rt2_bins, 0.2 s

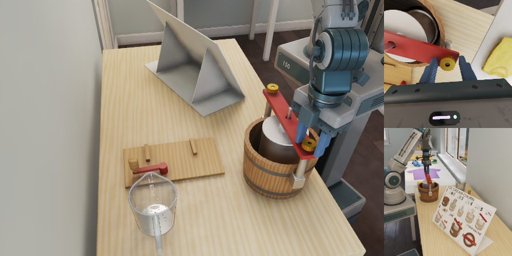R 458 317 225, 0 0 -100, -7 100 0, 42. Base. Camera 927 646 724, -36 -66 -66, -88 48 0

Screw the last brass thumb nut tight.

0 128 128 128 128 128 136 157 128 128 128
